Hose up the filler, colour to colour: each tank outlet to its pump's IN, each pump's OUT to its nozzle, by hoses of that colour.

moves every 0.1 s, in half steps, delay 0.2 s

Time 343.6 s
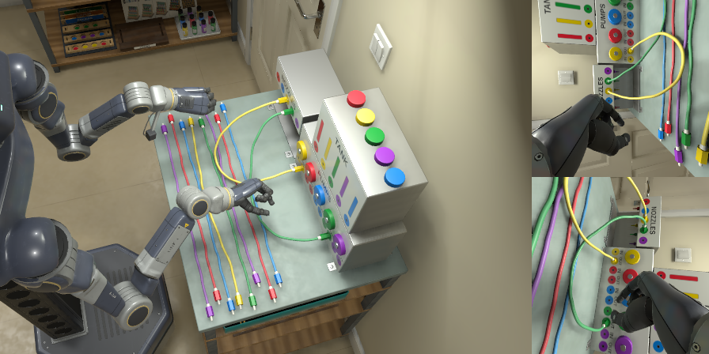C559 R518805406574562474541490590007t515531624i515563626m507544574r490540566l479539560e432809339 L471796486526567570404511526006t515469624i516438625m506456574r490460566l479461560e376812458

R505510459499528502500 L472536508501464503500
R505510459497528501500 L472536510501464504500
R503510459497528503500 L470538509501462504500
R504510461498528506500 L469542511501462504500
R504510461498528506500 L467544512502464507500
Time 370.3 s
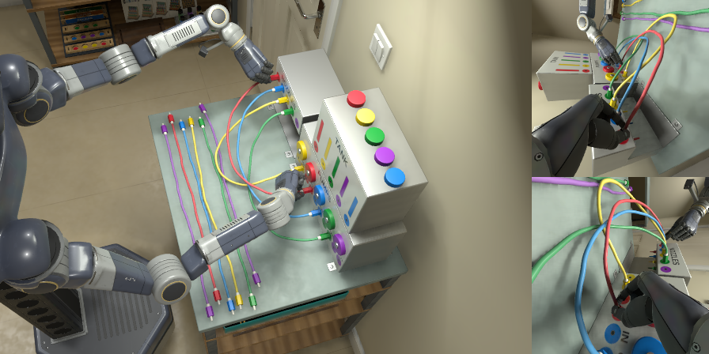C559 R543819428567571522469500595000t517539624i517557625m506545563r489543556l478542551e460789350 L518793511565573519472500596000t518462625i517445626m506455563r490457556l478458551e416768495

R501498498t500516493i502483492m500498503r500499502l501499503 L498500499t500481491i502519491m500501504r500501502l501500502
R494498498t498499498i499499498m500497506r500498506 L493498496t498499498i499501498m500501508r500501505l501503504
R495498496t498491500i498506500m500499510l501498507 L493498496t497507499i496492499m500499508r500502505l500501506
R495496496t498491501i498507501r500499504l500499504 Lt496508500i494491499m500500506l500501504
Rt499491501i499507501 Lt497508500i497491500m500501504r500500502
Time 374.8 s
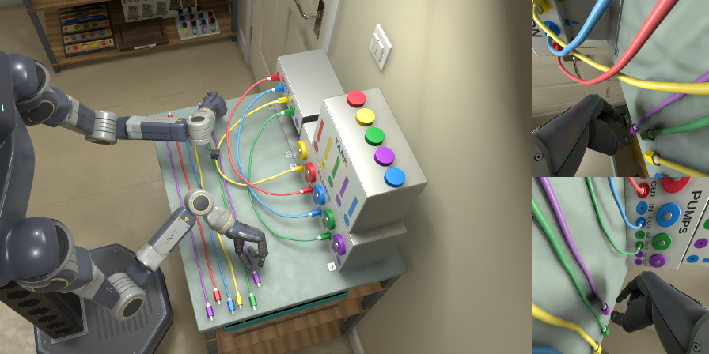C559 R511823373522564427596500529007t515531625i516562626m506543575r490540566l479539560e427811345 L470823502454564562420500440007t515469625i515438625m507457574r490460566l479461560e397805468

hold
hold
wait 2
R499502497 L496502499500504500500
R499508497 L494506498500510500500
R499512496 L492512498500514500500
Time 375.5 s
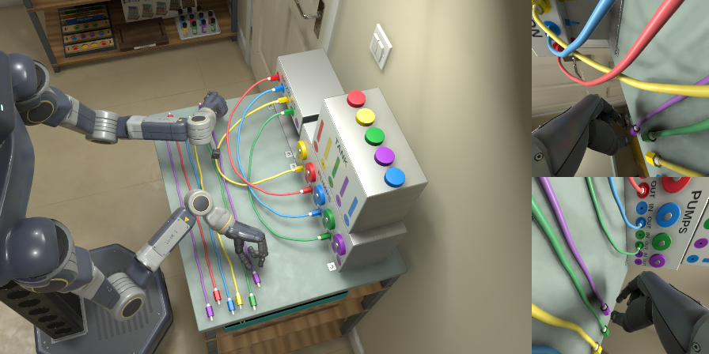C559 R511823373522564427596500529007t515531625i516562626m506543575r490540566l479539560e427811345 L470823502454564562420500440007t515469625i515438625m507457574r490460566l479461560e397805468

R499514496 L492514499500516500500
R502516494 L491516501500516500500
R502518494 L491518501500514500500
R500520494 L494520500500508500500
R499520496t500506500i500494500 L496518501t500494500i500504500
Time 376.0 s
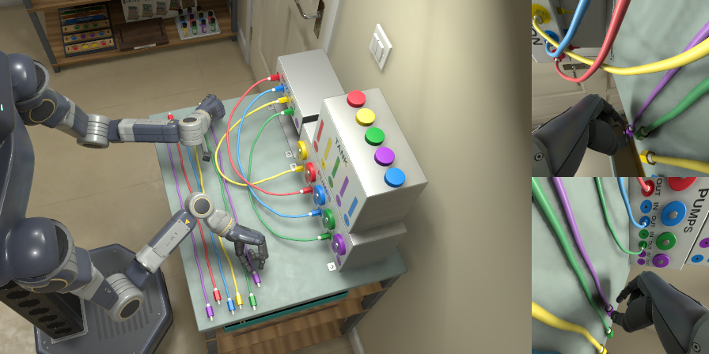C559 R511826372522564427596500529007t515531625i516562626m506543575r490540566l479539560e426811344 L469826503462564567413500451007t515469625i515438625m507457574r490460566l479461560e390808465

R501514496t500507500 L496514501t500493500i501505500
R499508497t500507500i501493500 L496508501i501506500
R498504499t501502499i501495499 Lt501494500i501506500
Rt501507497i501492497m500500499r500500499l500500499 L498504499t501494500i500503500e498498506
Rt502512495i503486494m500500497r500500497l501500497 L498504499500500500500t501495498i500505498e500498506
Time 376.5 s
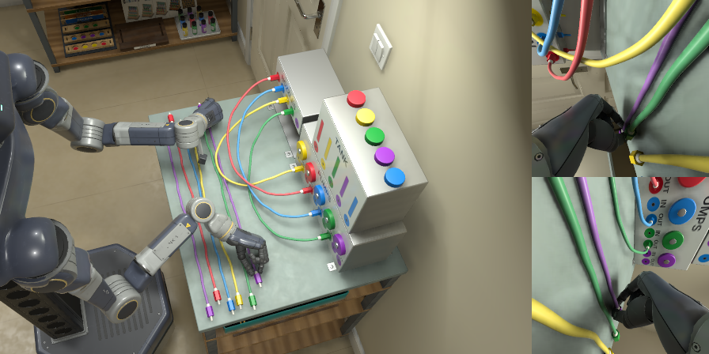C559 R512830371522564427596500529001t514535625i516558626m506543575r490540566l479539560e424811344 L468830503464564568411500454001t514465625i516442626m507457574r490460566l479461560e387809463

Rt502518494i503482493 Lt502486496i502513496m500500498r500500498l500499498
Rm500500497r500500497l501501497 Lt503481493i503519493m500500497r500500497l500500497
R496504499t502516495m500500497r500500497l501500497 Lt504480493i504520493m500500497
Rm500500497r500500497l500500498 Lm500500497r500500497l501500497
Rm500500497r500500497l500500498 Lm500500497r500500497
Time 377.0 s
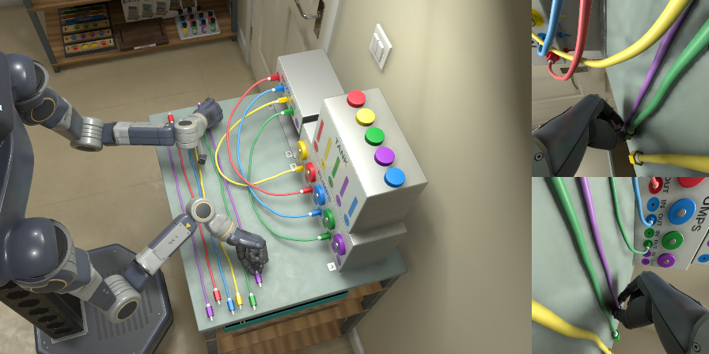C559 R512830371523564427596499529000t515538624i516557626m506543571r490540563l479539557e424811344 L468830503465564568411500454000t513463625i516444626m507457572r490460565l479461558e386809464

Rm500500497r500500497l500500498 Lm500500497r500500497l501499498
Lm500500497r500500497l500500498
Rm500500497r500501498l500501498 L500500500500500500500
Lm500500497r500499497l500500498
Rm500500497
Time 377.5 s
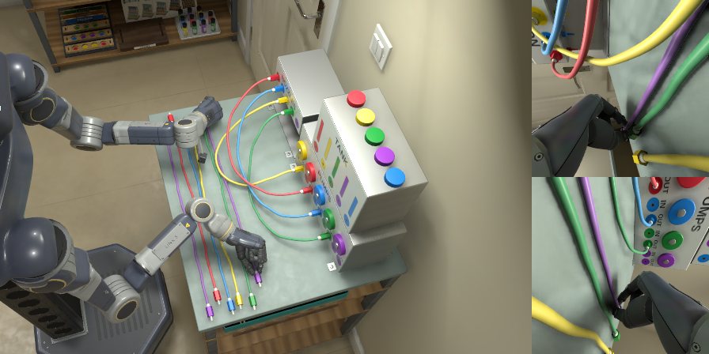C559 R511830371523564427596499529000t515538624i516557626m507544567r490540559l479539553e424811344 L468829504465563569411502454000t514462625i523446626m507457567r491460560l479460554e387809464

Rm500501498r499501499l500501499
L498498499500500500500m500499498r499499499l500499499
hold
Rm500501499r500501499
Li495516493m500499499r500499499l500499499
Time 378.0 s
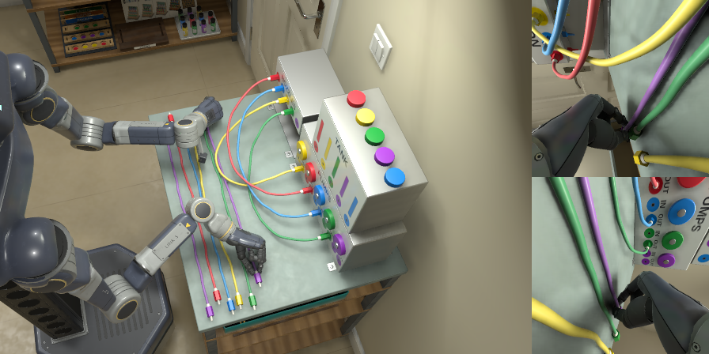C559 R512830371523564427596499529000t515538624i516557626m507544564r490541557l478541552e424811344 L468829504465563569411502454000t514462625i524447626m507457564r491459558l479460552e387809464

hold
Lt504485495i497515494m500500501r500499500l500499500
Lt506494498i500505497m500501505r500500503l501501503
Lt506504500i499495499m500502506r500503505l501502507
Lt505507500i498492499m500501510r500501505l500502505
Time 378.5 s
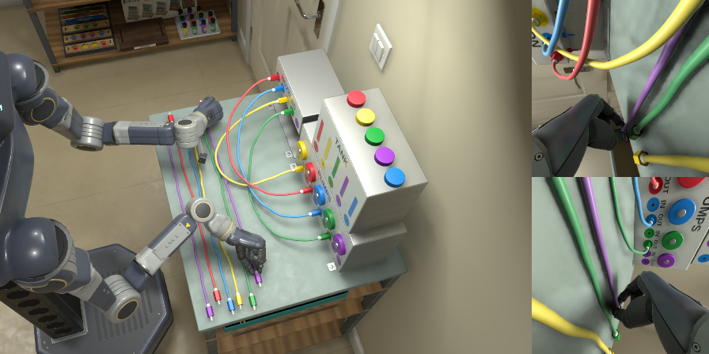C559 R512830371522564427596499529000t515538624i516557626m507546563r490542556l478541551e424811344 L469829504465563569411502454000t509462624i516445626m507455563r490458556l478458551e387809464

Lt504507500i499492500r500501503
Li499494500r500500502l500500502
L501500498t500502500i499498500r500500502
Li500501500r500500502
Lt499499500r500500502l501500501
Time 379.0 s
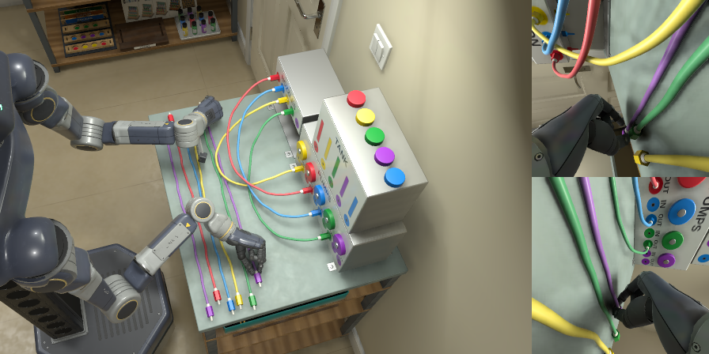C559 R512830371522564427596500529000t515538624i516557626m507546563r490542556l478541551e424811344 L468829504465563569411502454008t516469624i515437625m507457574r490460562l478461557e387809464

Lr500500502
Ll500500501
hold
L498494493497500501500
L500488487495500503500
L500478485
L502468488
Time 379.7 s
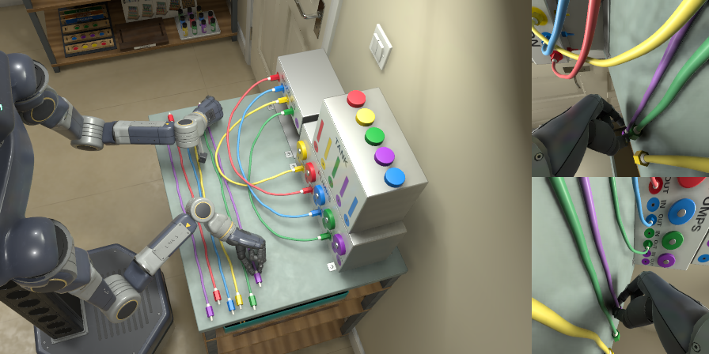C559 R512830371522564427596499529000t515538624i516557626m507546563r490542556l478541551e424811344 L468828504465564569411501454007t515469624i515438625m507457574r490460566l478461560e387809465

L501472492
hold
hold
L500498500
hold
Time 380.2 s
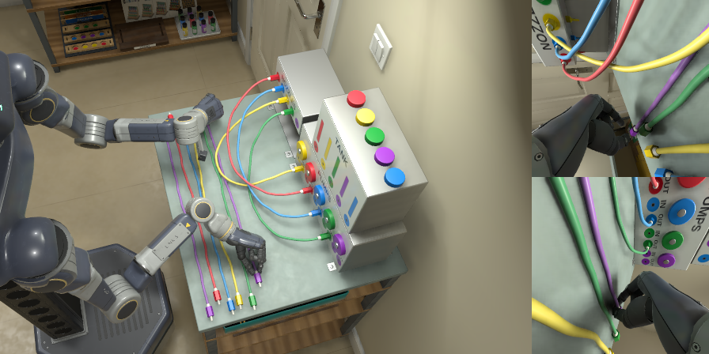C559 R512830371522564427596499529000t515538624i516557626m507546563r490542556l478541551e424811344 L469823501465564568411500454007t515469624i515438625m507457574r490460566l478461560e389808466

hold
L499500497
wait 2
L498500499500502500500
L496506501500506500500
L492512499500510500500
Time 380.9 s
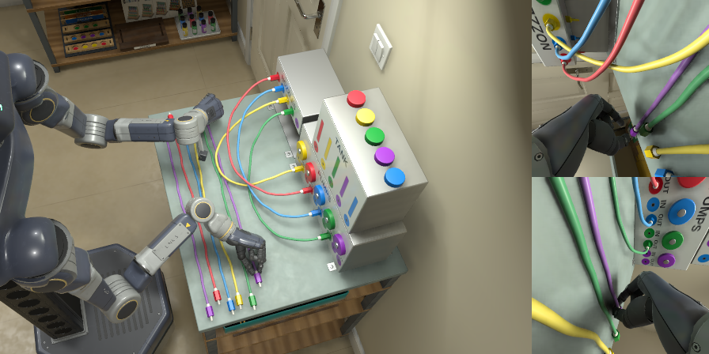C559 R512830371522564427596499529000t515538624i516557626m507546563r490542556l478541551e424811344 L469823501465564568411500454007t515469624i515438625m507457574r490460566l478461560e389808466

L489518503500514500500
L489522503500516500500
L492522504
L495522503501504498500t500496500i500503500
L496518501t500495500i500504500
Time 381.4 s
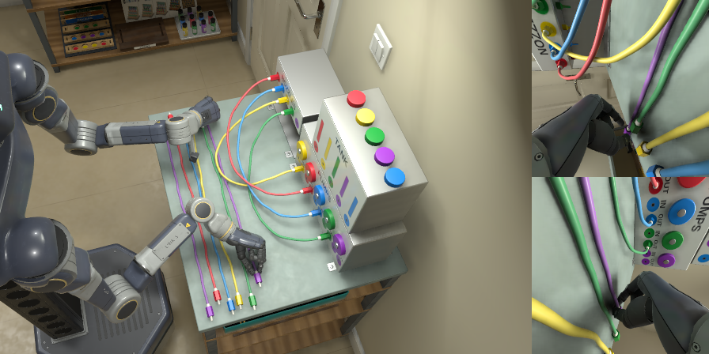C559 R512830371522564427596499529000t515538624i516557626m507546563r490542556l478541551e424811344 L467827502472565571407500464007t515469624i515438625m507457574r490460566l478461560e382811462

L496510499t500495500i500504500
L498504499t500495500i501505500
Lt500495500
Lt500495500i500502500
L496504499499500502500t501496499i501504499
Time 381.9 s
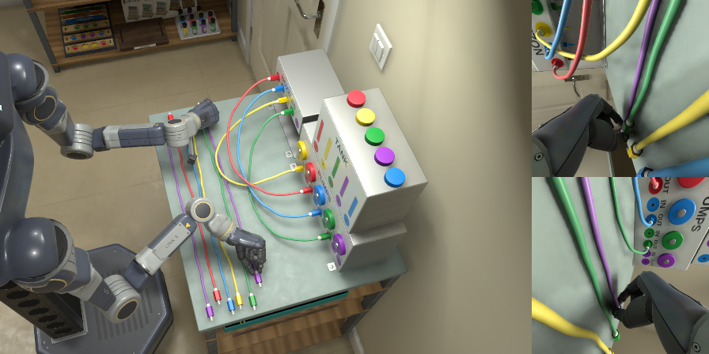C559 R512830371523564427596499529000t515538624i516557626m507546563r490542556l478541551e424811344 L467830503474564572406501465000t515464625i516441626m507457574r490460566l478461560e380812459

Lt501489496i502512496m500500498r500500499l501500498
Lt502483494i503518494m500500497r500500497
Lt502482493i503520493m500500497l501500497
Lm500500497r500500497
R499502497 L496500499m500500497r500500497l501500498
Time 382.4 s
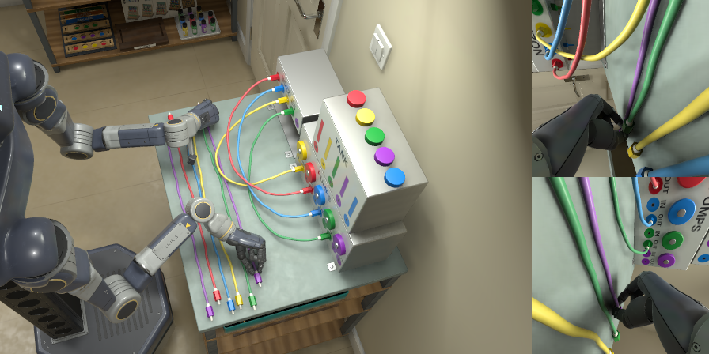C559 R512830371523564427596499529000t515538624i516557626m507546563r490542556l478541551e424811344 L467830503474564572406501465000t515462625i516443626m507457572r490460564l479461558e380812459

R495488496 L494488498m500500497r500500497l500500498
R490470497 L490470497m500500497r500500497l500500498
R481448494t502513495i503485494r500501499 L483446493500502500500t501487496i502513496m500500497r500500497l500500498
R467436492500498500500t501508497i502489496 L472432489500506500500t501491497i502509497m500500497l500499498
R442440484500492500500i502490497m500499500r500501500 L454436479500516500500t501490497i502510497m500500497r500499498l500499498
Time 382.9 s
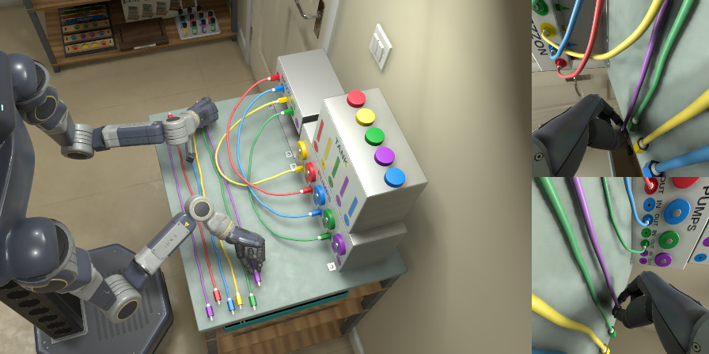C559 R510826371522564427596500529000t515538624i516557626m507546563r490542556l478541551e424812344 L466826502473564572406500465000t515462625i516444626m507456567r490460560l479461554e380812459

R425450478500484500500t501510497i502489496 L445444470500526500500i502509497m500499498
R440458479500476500500t500509498i501490497 L463448465500532500500i501510497r499499499l500499499
R468462481499468502500t500510497i501489496 L491450463500534500500i501509497r499498499
R495468488499466502500t500509498i501490497 L512454464500536500500
R509472490501466503500t501508498i502491497m500500501 L520454464499536502500r500499500
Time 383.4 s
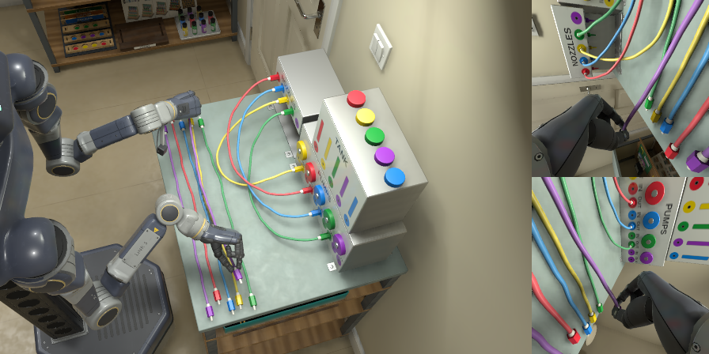C559 R496812367533565431590500543000t515537624i516557626m507545563r490543556l478541551e413814340 L457810495490565575401500486000t515463625i516444626m507455564r490459557l478459552e371814447

R511470491502464501500r500500501 L520454464499536502500t501489497i502510497e514496542
R509468490502464501500t501510497i502488496 L518452462498536499500i501509497
R507470490502464501500t501511496i502486495r499500500 L516452463498534499500
R510470488500464500500t501513496i502485495m500500499r500500499 L516454463497536501500i501510497
R514472490500464500500t501514495i502483494 L520456464497536501500
